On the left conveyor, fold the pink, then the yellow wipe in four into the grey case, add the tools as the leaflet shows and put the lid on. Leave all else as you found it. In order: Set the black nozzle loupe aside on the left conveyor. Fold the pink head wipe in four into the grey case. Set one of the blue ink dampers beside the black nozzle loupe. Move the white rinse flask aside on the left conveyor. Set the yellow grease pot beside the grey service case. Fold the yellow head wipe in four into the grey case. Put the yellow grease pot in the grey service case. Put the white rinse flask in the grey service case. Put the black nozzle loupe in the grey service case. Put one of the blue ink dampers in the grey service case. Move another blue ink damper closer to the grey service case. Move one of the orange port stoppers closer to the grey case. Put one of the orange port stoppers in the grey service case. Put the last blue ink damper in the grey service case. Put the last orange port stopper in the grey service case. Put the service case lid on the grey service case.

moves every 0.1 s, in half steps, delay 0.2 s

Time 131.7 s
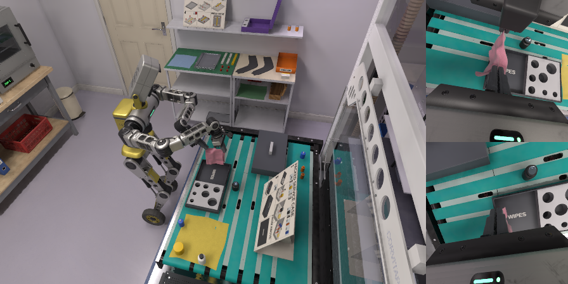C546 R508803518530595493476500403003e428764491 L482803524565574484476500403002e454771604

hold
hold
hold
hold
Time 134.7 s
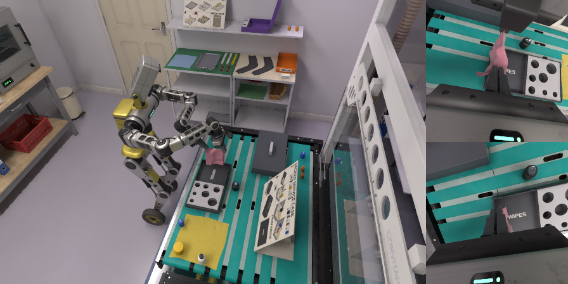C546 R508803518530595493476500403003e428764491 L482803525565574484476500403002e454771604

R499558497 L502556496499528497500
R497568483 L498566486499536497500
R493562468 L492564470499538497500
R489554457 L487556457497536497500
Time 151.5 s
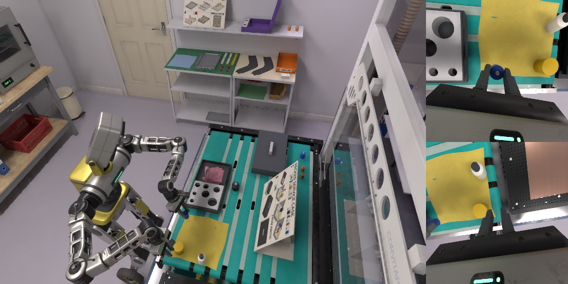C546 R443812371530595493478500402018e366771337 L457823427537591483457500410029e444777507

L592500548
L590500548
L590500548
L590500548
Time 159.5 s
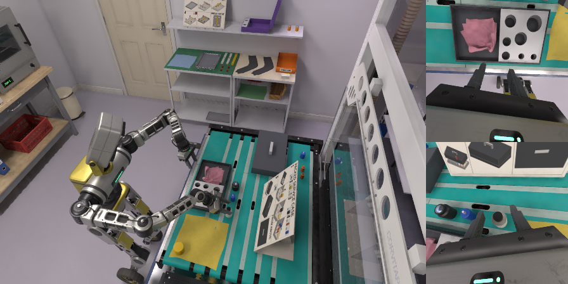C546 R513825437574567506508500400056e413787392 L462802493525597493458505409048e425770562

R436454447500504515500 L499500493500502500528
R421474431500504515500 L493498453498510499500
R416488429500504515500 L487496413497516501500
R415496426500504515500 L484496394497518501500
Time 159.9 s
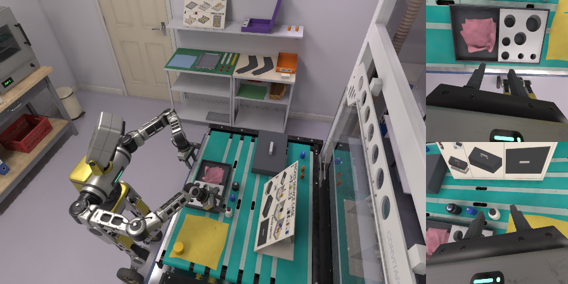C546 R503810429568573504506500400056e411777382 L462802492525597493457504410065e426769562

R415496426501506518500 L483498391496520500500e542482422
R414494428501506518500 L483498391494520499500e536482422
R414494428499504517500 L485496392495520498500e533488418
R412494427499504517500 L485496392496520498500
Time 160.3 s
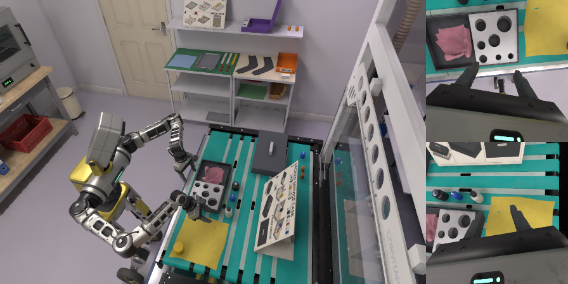C546 R485808413560580502502501400056e402775364 L459802469523596487445502417076e435767548

R412494427499504517500 L483498391496520498500
R414496428499506517500 L483498393495520498500
R415496426499506517500e429490448 L484498394495520498500
R414494428499506517500 L485496392495520498500
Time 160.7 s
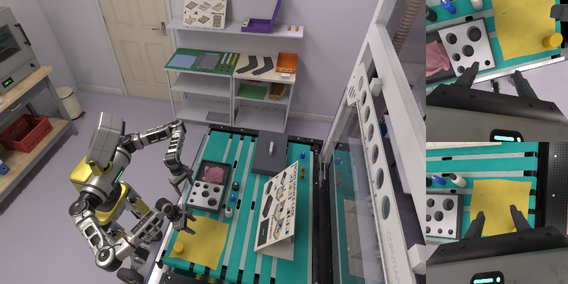C546 R466806398551586500499500400056e389773350 L455801446522596481433501426076e441765529

R412494427499504517500 L485496392495520498500
R414494428497504516500 L484496394493520497500
R415492426497506516500 L484496394493520497500
R414492428499506517500 L485496392494520495500
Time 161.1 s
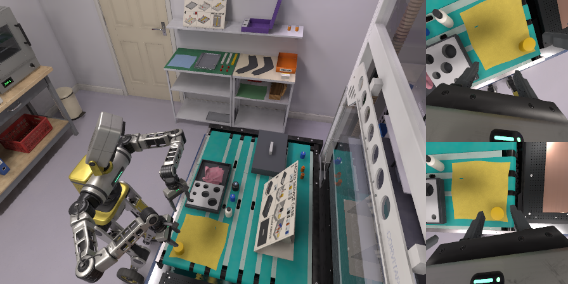C546 R448805382540591497496499400056e374772340 L452800422520595475423499437076e443764509

R412494427500506515500 L485498392495520496500
R413494425498506514500 L484506394494520495500
R420494431498506514500 L487518404494518495500
R451496458 L491552432495514496500
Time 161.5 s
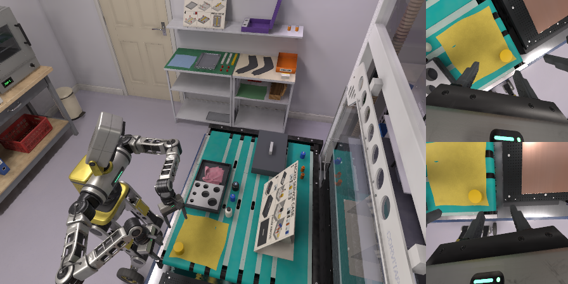C546 R429803367530595495492497400056e357772334 L449800399518593468414499449076e439764490

R482498485 L497584463495510496500
R500500500499500502500 L501602487496506498500
L502598501
L499562502
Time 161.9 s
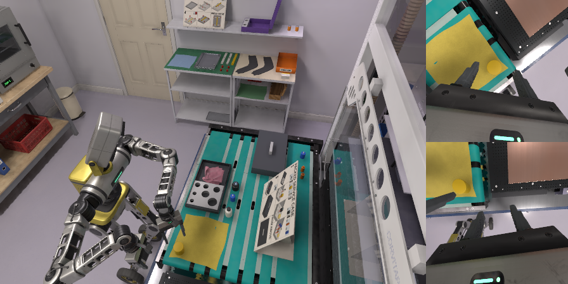C546 R420802359525596493490496401056e346773332 L447813387517592464410500457076e435770478

L500522500
hold
hold
hold
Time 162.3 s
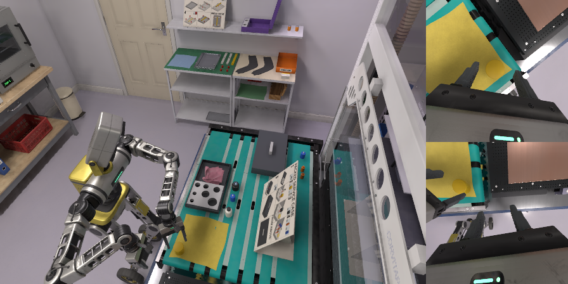C546 R421802359525597493490495401056e346773332 L447824387517591463409500458076e436777479

L500528500
L501554498
L501560498
L501548498
L500532500
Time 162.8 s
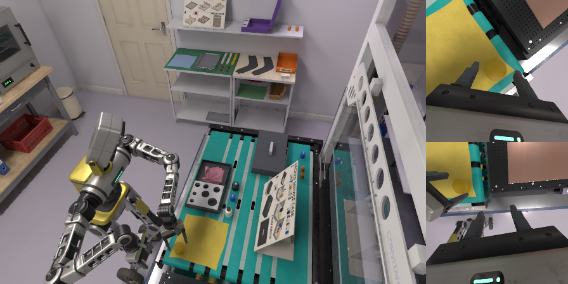C546 R421802359525597493490495401056e346773332 L447831386517591463409500458076e436780479

L500516500500500500471
L500506500
hold
L499502502
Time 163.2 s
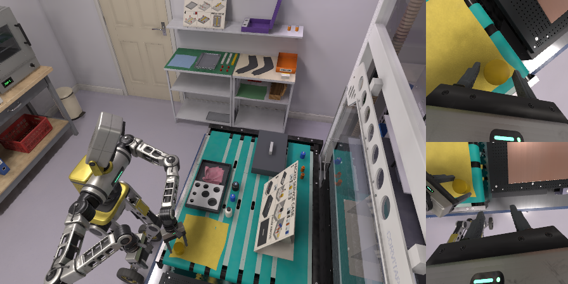C546 R421802359525597493490495401056e346773332 L447837386517591463409500458055e435784479

hold
hold
hold
hold
hold
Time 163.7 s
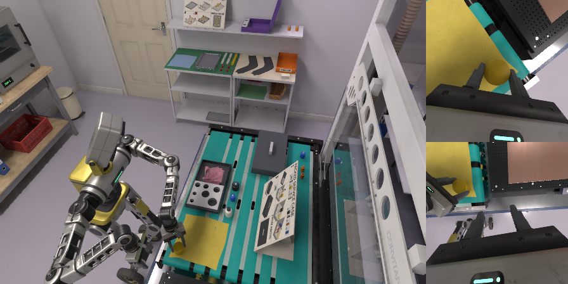C546 R421802359525597493490495401056e346773332 L447837387517591463409500458051e435784479

L503456503
L506416516
L516420547
L527454580
L536480600
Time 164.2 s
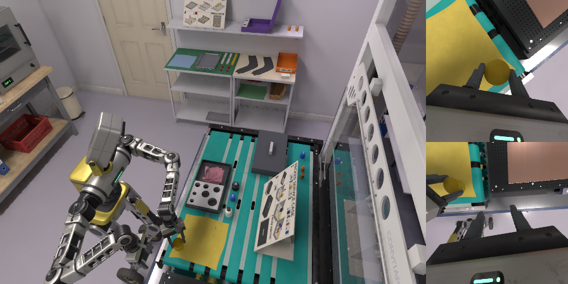C546 R421802359525597493490495401056e346773332 L448826389517591463409500458051e436779480

L538494605
L535500606
L535502606
L536502609
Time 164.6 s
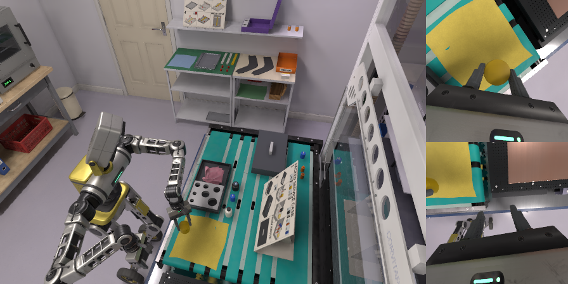C546 R421802359525597493490496401056e346773332 L455822410517591463409500458051e443776500

L536502609
L535500606
L536500604
L535500606
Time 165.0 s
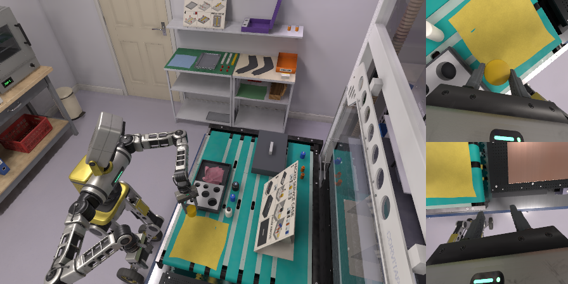C546 R421802359525597493490496401056e346773332 L463822433517591463409500458051e444778522

L535502606e470500590
L535500606e466496584
L536500604
L536500604
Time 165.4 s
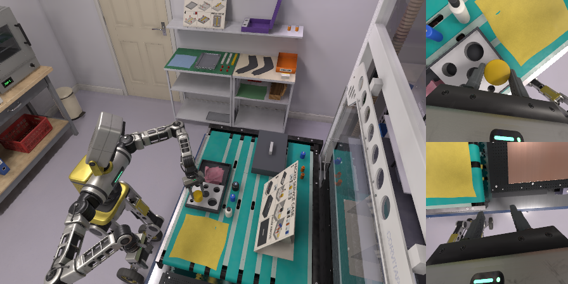C546 R421802359525597493490496401056e346773332 L470823456517591463409500458051e438779542

L537500607
L537500607
L535500606
L536500604
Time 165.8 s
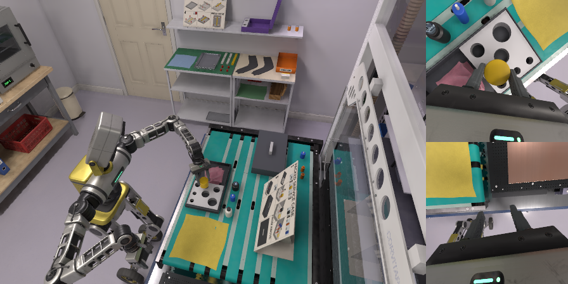C546 R421802359525597493490495401056e346773332 L478822479517591463409500458051e430779557

L536500604
L535500606
L535500606
L535500606
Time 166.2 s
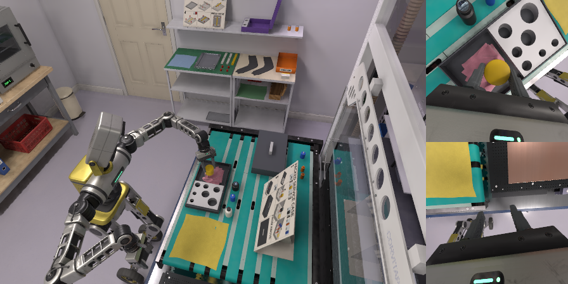C546 R421802359525597493490495401056e346773332 L486823502517591463409500458051e422780567

L535500606
L536502604e495494506
L533510601e499494502
L528532579
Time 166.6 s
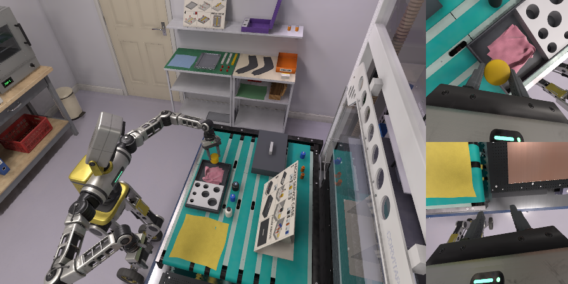C546 R421802359525597493490495401056e346773332 L493823525517591463409500458051e417780571

L519556550
L509562524
L501554507
L500534500
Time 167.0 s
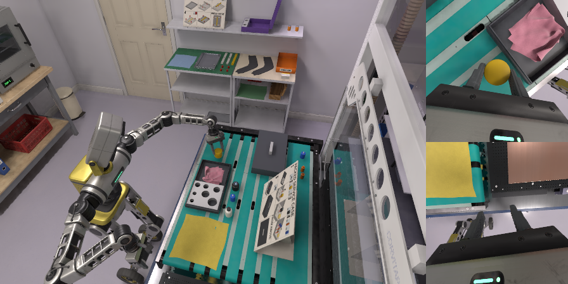C546 R421802359525597493490495401056e346773332 L498831540517591463409500458051e417781570

L501518498500500500519
L500506500
hold
hold
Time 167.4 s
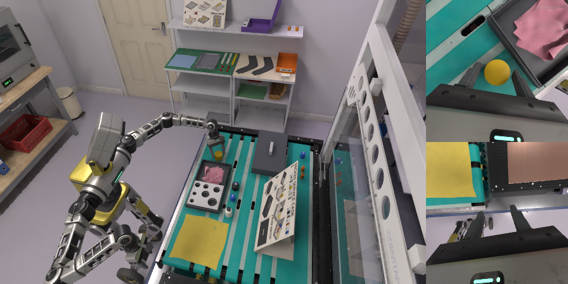C546 R421802359525597493490495401056e346773332 L498837540517591463409500458070e417784570

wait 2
R528498511496480505480 L499454497502502501500
R554498520493460510500e568482511 L498412490503504499500
R568498524492450514500e582480517 L496412461507510499500
R566496523492450512500 L490442430512516499475
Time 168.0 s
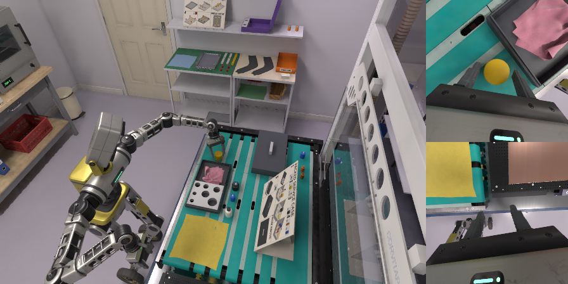C546 R423802360524597493496494400048e349773332 L498834540517592463409500458070e418783570

R566498523492452512500 L488470405513518499500
R567498522493452510500 L487490393512518499500
R566498523495450511500 L486502390512518499500
R566498523496450509500e540496523 L486502390512518499500e540488456
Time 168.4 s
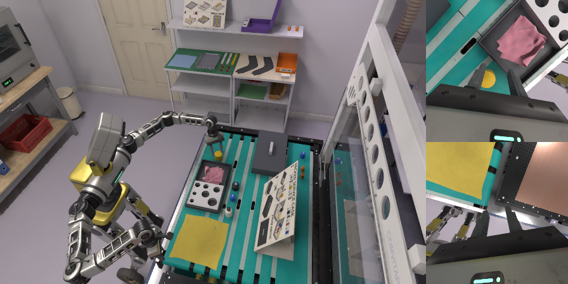C546 R437801365517598495533490406036e367770337 L496820526515594468405504468045e421779567

R566496523496450509500e569492542 L484500390513518499500
R568496524496450509500e573488553 L485500388513518499500
R567500526498450510500 L486502390511518500500e545494430
R564500523499450508500 L486500390510518502500e541486424
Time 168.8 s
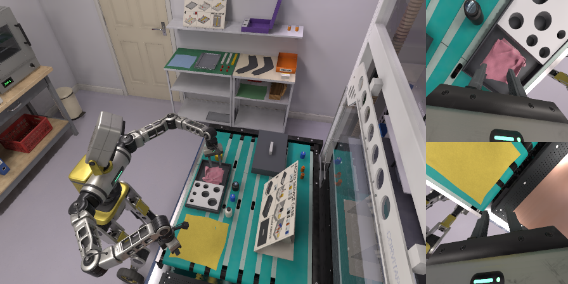C546 R451801370510599497565491425036e382767345 L493820503512596476402507481045e429777558

R555518518500450509500 L484500390511518500500
R545544516500452509500 L484502390511518500500
R526568510499464506500 L486500390510520502500
R509586504501478503500 L485500392510520502500
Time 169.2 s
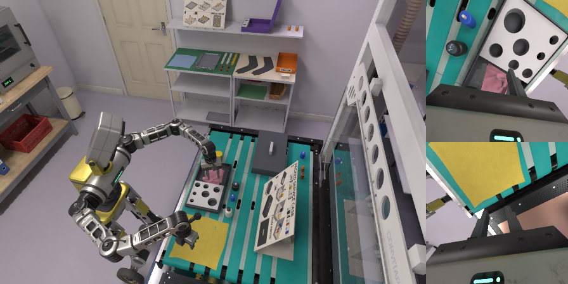C546 R465802375503600499589497454036e396766358 L490821479508598483400507495045e438775542

R501598498 L484500390513520501500
R501594498 L484500390513518501500
R500560500 L484500390510518502500
L486504395509518504500
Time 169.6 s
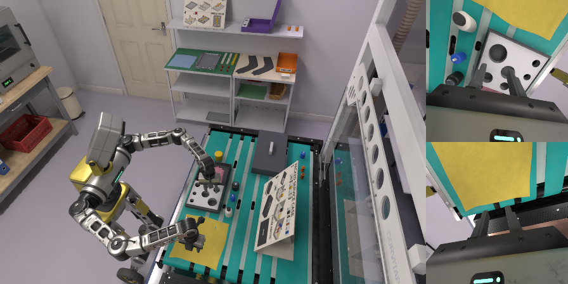C546 R468820376500600500596500471036e399774360 L487821455504599491401505511045e444773519

R500500500 L488524406509518504500
L489542423508516501500
L493534457504510500500
L499512487
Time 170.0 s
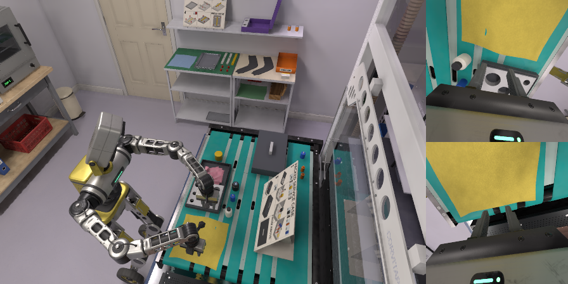C546 R468827376500600500596500471036e398777359 L484823433500600498403501524045e441773491

hold
hold
hold
hold
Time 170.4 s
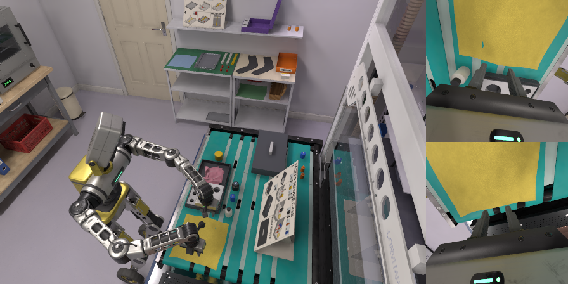C546 R468827377500600500596500471036e398777359 L483827427500600500404500528045e438775483

hold
L503502499
hold
L500500500
hold
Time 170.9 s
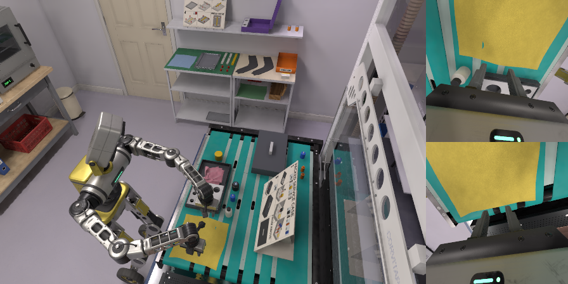C546 R468827377500600500596500471036e398777359 L484827427500600500404500528045e438775483

hold
R501536498500498500503 L500536500
R503570497 L500570500
R502578496 L499578502
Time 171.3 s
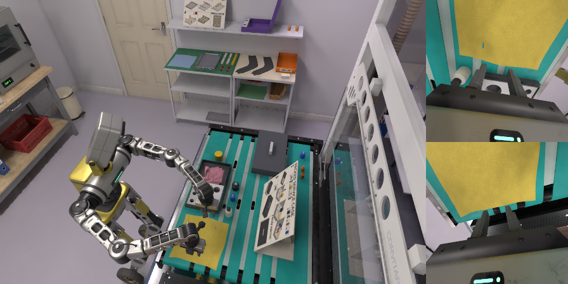C546 R468827376500600500596500471036e398777359 L484827427500600500404500528045e438775483

R501560498500498500500 L500560500
R500542500 L500542500500498500500
R501530503 L500530500
R501516503 L500518500
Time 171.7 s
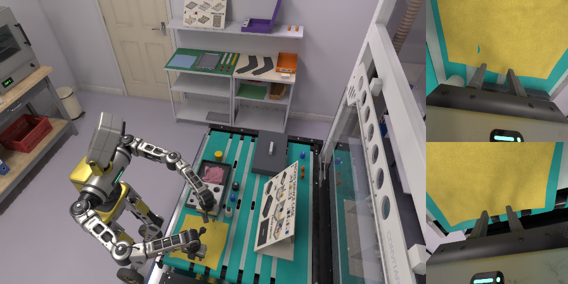C546 R469841376500600500596500472039e398784359 L484841428500600500404500528045e438782483

R501506503500500500491 L499508497500500500490
R500508500 L500508500
R499506497500500500490 L502508501500500500490
L502508501500500500490
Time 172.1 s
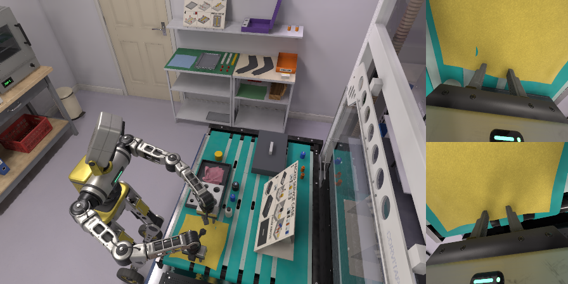C546 R469845376500600500596500472030e399785360 L484845427500600500404500527044e437784482

R500506500499500502490 L500508500501500503490
R500506500499500502490 L497508501501500503490
R499506497500500500495 L498508504499500502490
R500506500502500501495 L502508501500500500492
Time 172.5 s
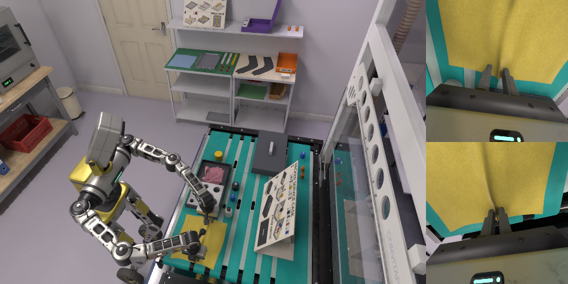C546 R469845376501600500596499472010e399785360 L484845427501600500404501527024e437784482

L503508499500500500493
L506508501
R502506496 L508508501
L510508502
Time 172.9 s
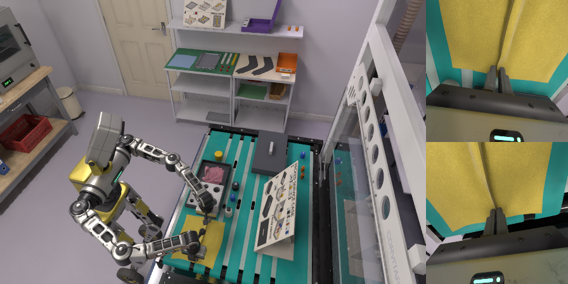C546 R468845376500600500596500473002e398785360 L483844427500600500404500528008e437784483

hold
hold
R502470496 L508472501500498496500
R501434498 L506436501499498493500
R499412502500498500500 L500412500499498493495
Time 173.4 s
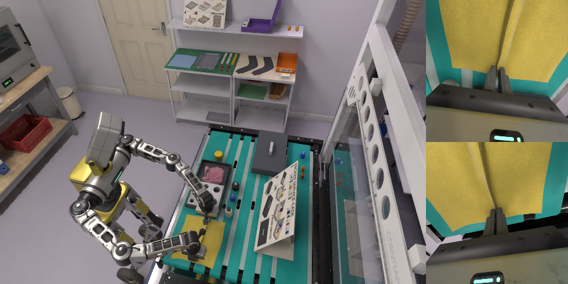C546 R468845376500600500596500473002e398785360 L483844428499600500404499528007e437784483

R496410500 L496410500498498495500
R498412499500498500500 L498412499498498495500
R500414500500498500500 L498414499498498495500
R499414502 L496412500498498495500
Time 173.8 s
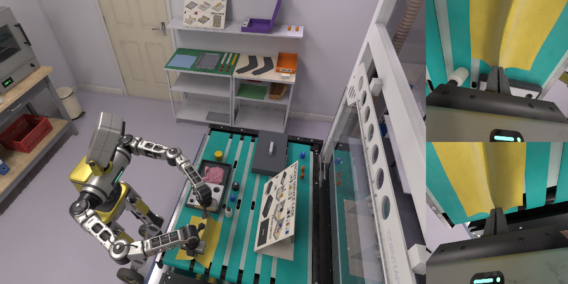C546 R468828376500600500596500473002e398778359 L483829428504600499404504526002e439776487

R493424501499498502500 L490422502500498496500
R474476508 L473476507
R453532512 L453534512501500503500
R441564513500500500500 L441564515501500507500
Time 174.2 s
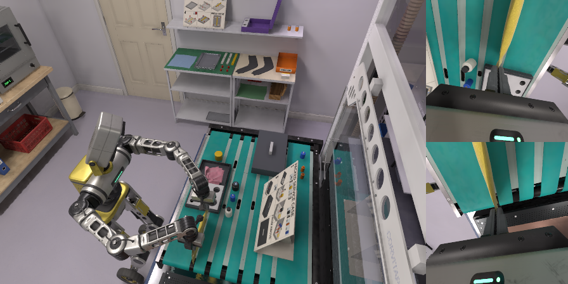C546 R468810376500600500597500475002e399770360 L482810428508600498403508525002e439766489

R441564515 L438564516500500509500
R440562517 L437562518503500508500
R440562517 L437564518503500508500
R438564516 L438564516
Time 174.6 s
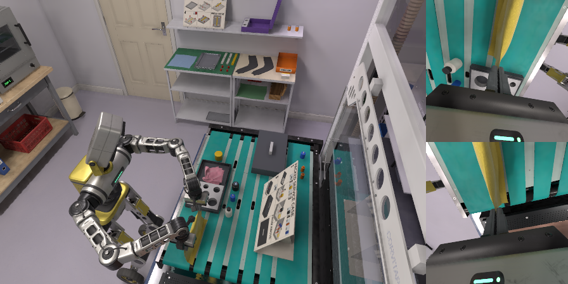C546 R456820379500600500597500475002e391775351 L470820431505600498403505525002e442771499

R441564515 L440562517500500504500
R445558515 L443558514
R450552514 L450552513
R456540511 L457540511
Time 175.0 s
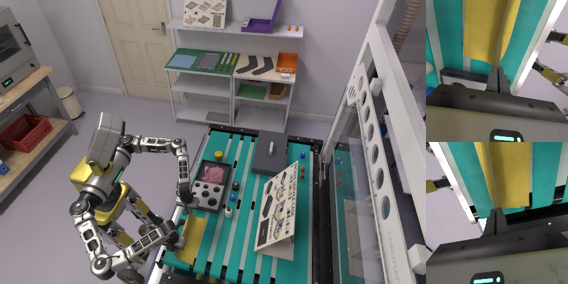C546 R443834382500600500597500475002e382781344 L457834434501600500403501525002e444778505

R465528508500500500523 L465528510501500503523
R480516504 L480516504
R495508502 L495508502
R500502500 L500502500500500500500
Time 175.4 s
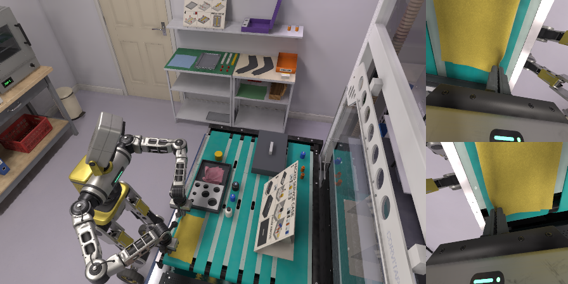C546 R434842385500600500597499475017e376785341 L447842437500600500403500525010e444782508

hold
hold
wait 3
R502468501500510496500 L500464500499494497500
R503440499498522490511 L501432498499484497500
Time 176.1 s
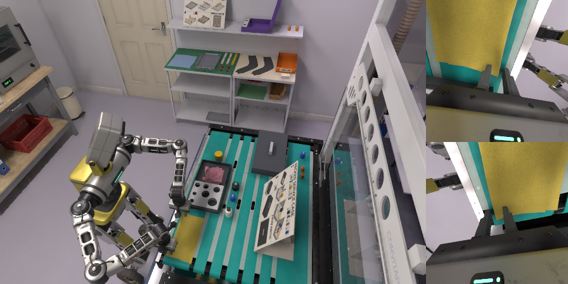C546 R433843385500600500597500475025e376786341 L447843437500600500403500525025e444783509

R504438502498536484500 L505428494498470495500
R506456507498544479500 L510448487497456492511
R508466512499548478500 L516464474495450491500
R509470519502548477500e495486496 L519476467493450490500
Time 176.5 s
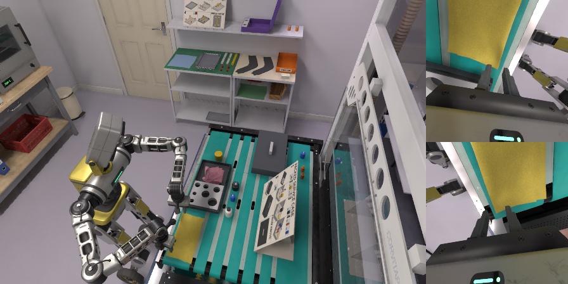C546 R434834385507600498592493461036e374782340 L447833436502600499401502513025e444778509

R508478526504548476500 L524488462493450490500
R507488532507548475500 L525496459493450492500
R509494537510548474500 L526500457491450491500
R509500537510548474500 L526504457491450491500
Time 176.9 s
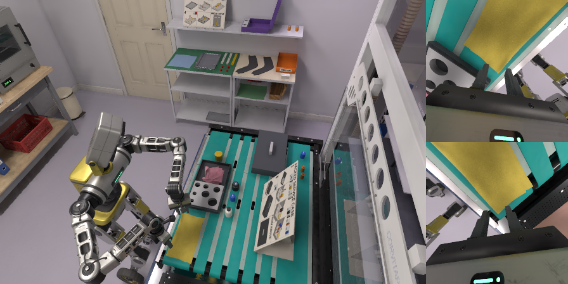C546 R435828389523597494570479431036e374780339 L451827430510600497403509475036e443774503

R508502535512546475500 L526504457491452491500
R508504535514544474500 L525504459488452492500
R508502535517544473500 L525504459486452492500
R508502536518544471500 L525504459486452492500
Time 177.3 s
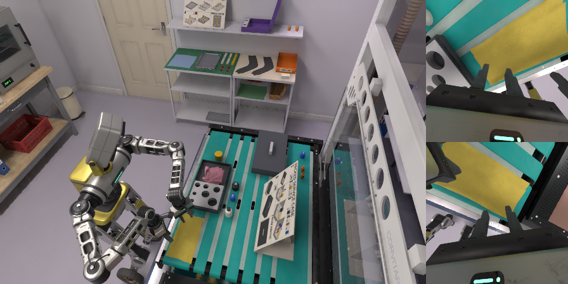C546 R437827397539592490537475411036e377782341 L457827421517599496420511441036e442774494

R508502536520544472500 L526504457485452493500
R508504536521542472500 L526502457485452493500
R508502536522540471500 L524502456484452493500
R507502534522536471500 L523504460484454493500
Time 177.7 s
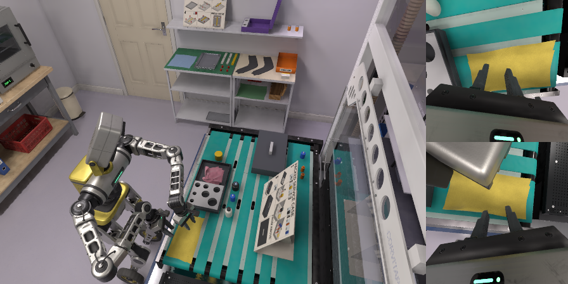C546 R439828404553583486501483401036e383787345 L463828412524597494447508416036e439775486

R503500521515522482500 L515502476489472495500
R501500507505508494500 L506500492
hold
L498500499500500500500
